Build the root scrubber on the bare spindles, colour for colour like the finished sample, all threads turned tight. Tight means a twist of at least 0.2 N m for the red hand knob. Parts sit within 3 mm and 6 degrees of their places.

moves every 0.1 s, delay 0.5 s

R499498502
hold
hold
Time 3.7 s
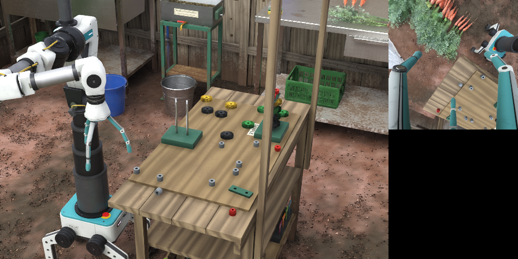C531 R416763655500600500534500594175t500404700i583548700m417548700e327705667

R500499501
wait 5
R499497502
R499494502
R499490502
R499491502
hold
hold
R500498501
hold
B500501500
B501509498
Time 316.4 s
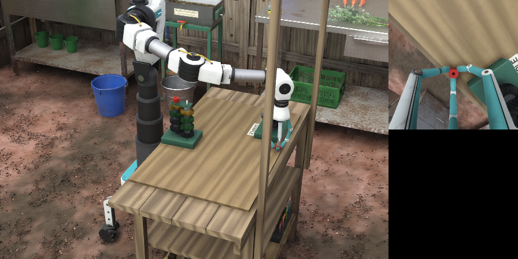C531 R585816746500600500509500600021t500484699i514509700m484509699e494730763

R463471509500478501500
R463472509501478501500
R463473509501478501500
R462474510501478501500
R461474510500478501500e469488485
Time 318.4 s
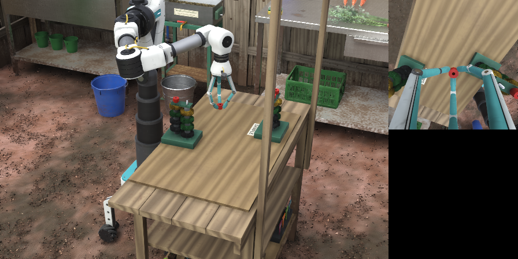C531 R523772760501600500409501540021t500484699i514509699m484509699e436712733

R459494509500481501500
R465500509501487501500
R473503509
R484503507
hold
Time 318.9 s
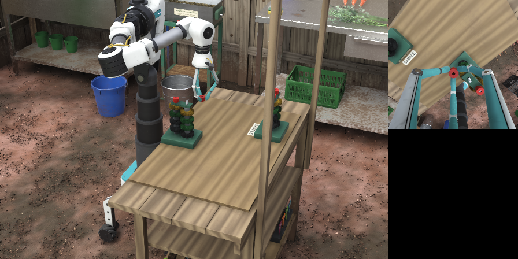C531 R505765764501600500400501508021t500485699i514509700m484509699e421710732

R499499502500500500500
R500499502
hold
hold
R501500501
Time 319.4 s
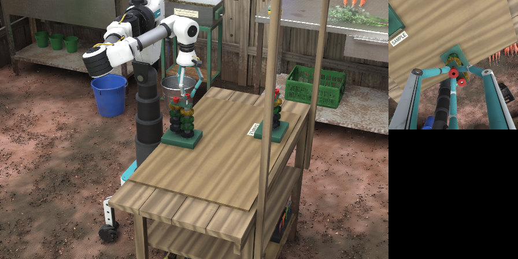C531 R490765767500600500401500489021t500485699i514509700m484509699e408710734

R502502501
R501504501
R500505502
R499505502
R499506502
R499506502
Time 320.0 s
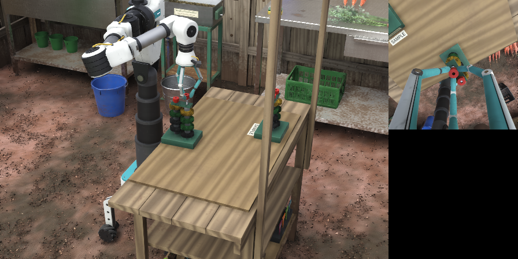C531 R490765768500600500401500489021t500485699i514509700m484509699e407710734

R499506502
R499505502
R499505501
R500504502
R499498502
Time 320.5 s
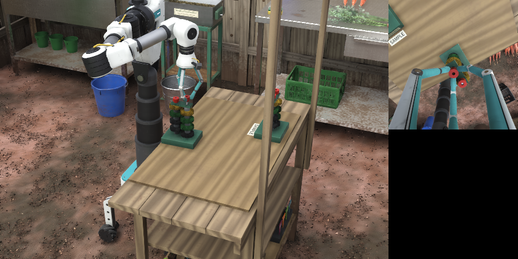C531 R491767768500600500401500489021t500484699i515509700m484509699e407711734

hold
hold
hold
hold
Ri481491493
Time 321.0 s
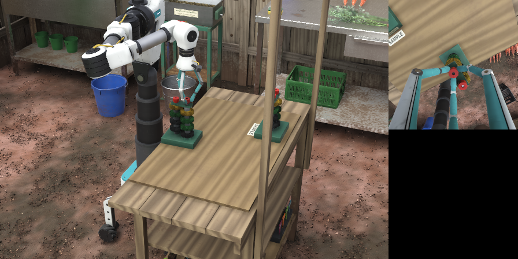C531 R491770767500600500401500489021t500484699i515508699m485509699e407711734

R499499502500501500500
R498499502500508500500
R497499502499519500500
R497499502499538500500
R498499502500554500500m516490494
R498499502500564500500
R498499502500567500500
